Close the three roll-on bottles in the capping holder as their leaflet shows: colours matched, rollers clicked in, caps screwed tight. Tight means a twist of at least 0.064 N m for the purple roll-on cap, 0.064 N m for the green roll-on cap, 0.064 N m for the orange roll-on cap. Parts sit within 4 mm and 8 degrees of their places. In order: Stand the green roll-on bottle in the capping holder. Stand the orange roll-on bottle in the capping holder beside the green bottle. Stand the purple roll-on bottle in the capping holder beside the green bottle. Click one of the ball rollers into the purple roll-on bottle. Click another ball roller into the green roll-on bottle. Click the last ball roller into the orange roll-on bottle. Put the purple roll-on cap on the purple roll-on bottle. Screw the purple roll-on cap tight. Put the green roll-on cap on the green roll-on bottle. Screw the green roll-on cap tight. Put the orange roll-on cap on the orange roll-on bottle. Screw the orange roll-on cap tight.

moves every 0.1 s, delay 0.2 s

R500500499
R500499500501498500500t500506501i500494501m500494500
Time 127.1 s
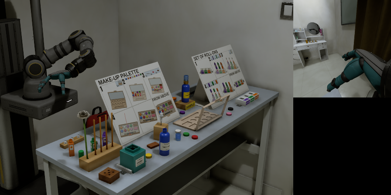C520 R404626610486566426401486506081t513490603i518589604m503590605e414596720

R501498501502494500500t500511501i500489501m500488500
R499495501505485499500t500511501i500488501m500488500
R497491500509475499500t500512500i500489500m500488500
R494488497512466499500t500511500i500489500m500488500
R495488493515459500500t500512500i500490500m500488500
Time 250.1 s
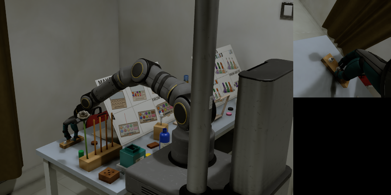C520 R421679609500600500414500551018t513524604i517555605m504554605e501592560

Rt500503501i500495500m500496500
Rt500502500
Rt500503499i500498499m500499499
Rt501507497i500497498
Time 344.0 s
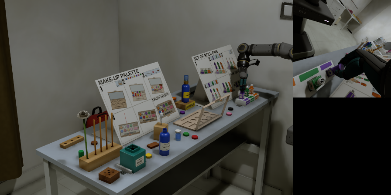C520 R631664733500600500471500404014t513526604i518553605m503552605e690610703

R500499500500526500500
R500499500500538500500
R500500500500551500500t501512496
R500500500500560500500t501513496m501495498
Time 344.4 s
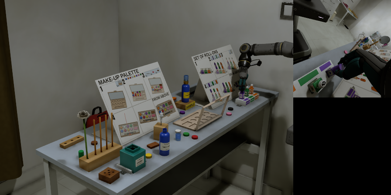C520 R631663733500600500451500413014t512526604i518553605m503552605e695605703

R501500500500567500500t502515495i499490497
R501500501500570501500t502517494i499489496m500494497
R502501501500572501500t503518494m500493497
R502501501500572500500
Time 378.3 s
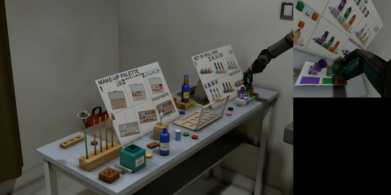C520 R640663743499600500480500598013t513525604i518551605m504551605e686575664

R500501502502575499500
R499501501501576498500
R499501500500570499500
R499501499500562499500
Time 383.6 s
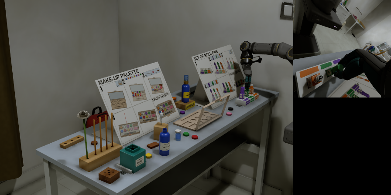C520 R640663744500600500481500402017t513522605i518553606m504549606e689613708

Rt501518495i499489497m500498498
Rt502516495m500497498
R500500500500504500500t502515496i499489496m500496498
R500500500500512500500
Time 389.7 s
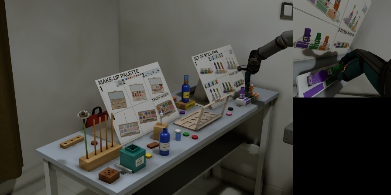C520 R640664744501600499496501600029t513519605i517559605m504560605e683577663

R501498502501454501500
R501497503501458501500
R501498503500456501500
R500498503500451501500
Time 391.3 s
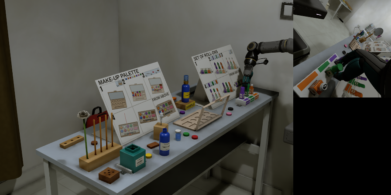C520 R640663744499600501459501409029t513519605i517559605m504560605e695607707

hold
Rt500505500i500496500m500495500
Rt500504500i500496500m500495500
Rt500505500i500496500m500495500
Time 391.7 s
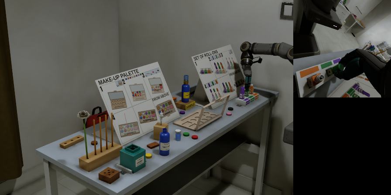C520 R640663744500600500481500402020t513523605i517556605m504556605e689612708

Rt500500499i500501500m500495500
Rt500504499i500499500m500499500
Rt501512496i500494498m500498498
Rt501516495i500491497m500497497
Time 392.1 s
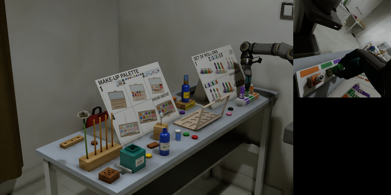C520 R640663744500600500481500402017t513524605i518555605m504551606e689613708

Rt501514496m500496498
R500499500500506500500m500495498
R500499500500515500500
R500499500500529500500t502514496i499492498
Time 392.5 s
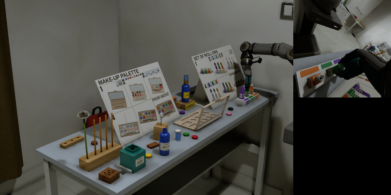C520 R640664744500600500480500402014t513527604i518554605m504552605e689612708

R500499500500541500500
R500499500500553500500t502515495i499491497m500495498
R500499500499562500500t502517494i499489497m500494498
R500500500499568501500t502518493i499488496
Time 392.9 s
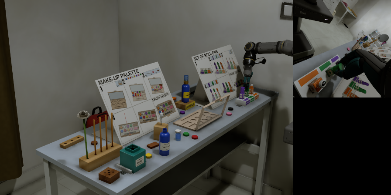C520 R640663744500600501445501416014t513527604i518554605m503552605e698604706

R501500500500571501500
R501500500500572501500
R502500500500572500500t503517494m501493497
R502501500500572500500
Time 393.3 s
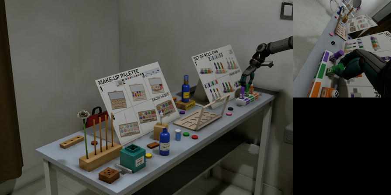C520 R640663744500600500406500466013t512527604i517554605m503552605e707592699

R502501500500571500500
R501501500501564500500
R501500500501554500500
R500500501501546501500
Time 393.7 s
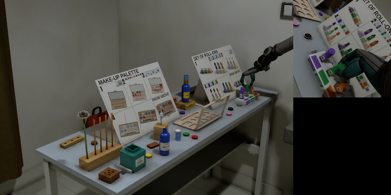C520 R640664744501600499414501550013t513527604i517554605m504552605e704577679

R499500500501541501500
R499500500501540500500
R499500500501540500500
R499500501500541499500
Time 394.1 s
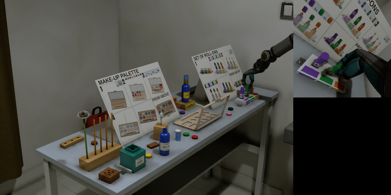C520 R640664744500600499443501582013t513527604i517554605m504552605e697575671

R499500502501548499500
R500499502501557499500
R500499502501565498500e454520493
R500499501502569498500
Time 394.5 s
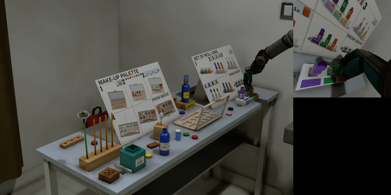C520 R640664744499600498486502599013t513527604i517554605m504552605e687576664

R499500501501567498500
R499500500501563498500
R499500499500555499500
R499500499500547499500
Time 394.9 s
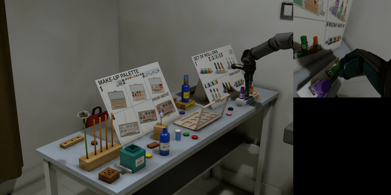C520 R640664744499600500556501583013t513527604i517554605m504552605e672582663

R499500499500538499500
R500500500500531499500
R500500500500526499500
R501500500500521500500
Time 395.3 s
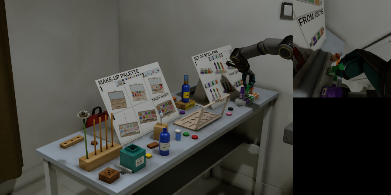C520 R640664744500600500590500545013t511527604i518554605m504552605e663592668

R500500500500515500500
hold
hold
Rt508518494
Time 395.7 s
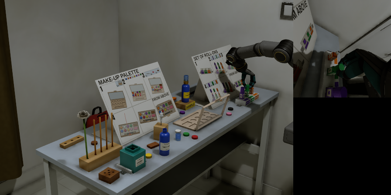C520 R640664744500600501597500524013t509527604i518553605m504552605e660598672

hold
hold
Rt505512497i500493498m500496499
Rt501503500i500498500m500499500
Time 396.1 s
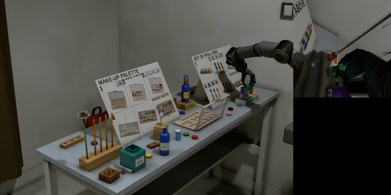C520 R640664744500600501598500522014t510527604i518553605m504552605e659599673

Rt500499500i500501500m500501500
Rt500499500i499502500m500501500
Rt500499500i499502500m500502500
Rt500498500i500502500m500503500
Rt501493500i500506500m500507500
Rt502493500
Rt503495500i500503500
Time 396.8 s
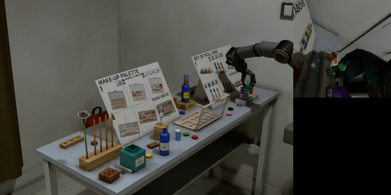C520 R640664744500600501598500522019t509524604i518557605m504555605e659599673

hold
hold
Rt501500500
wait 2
R501493501t500498500i500501500m500502500
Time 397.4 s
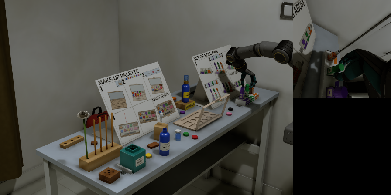C520 R640664744500600501598500522030t512518604i518561605m504561605e659599673

R501485499
R500475489504502501500
R497469476509505502500
R491467457517509503500
R485469442523512503500
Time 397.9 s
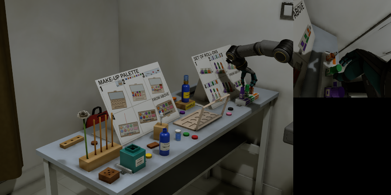C520 R640660743500600501598500522033t512517604i518562605m504562605e660597672

R478472433525509503500
R474474430524505503500
R471474430521497502500
R469474429518491502500
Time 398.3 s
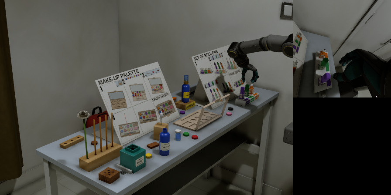C520 R635649726497597526599500511033t512516604i518562605m504563605e666586653

R469473428515486502500
R470473428512482502500
R472474427509478502500
R473476427506474502500
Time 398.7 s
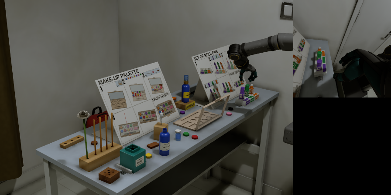C520 R625641703491589544598500520033t512516604i518562605m504563605e674581641

R474479426503472501500
R475483426501471501500
R477488429501474501500
R480494434501479501500
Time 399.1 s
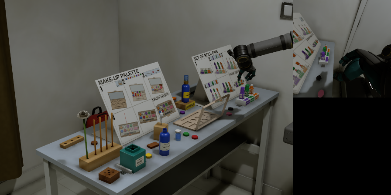C520 R617634683478586547590500543033t512516604i518562605m504563605e680578637

R485498448501486501500
R490501463
R495502480500496500500
R498501492
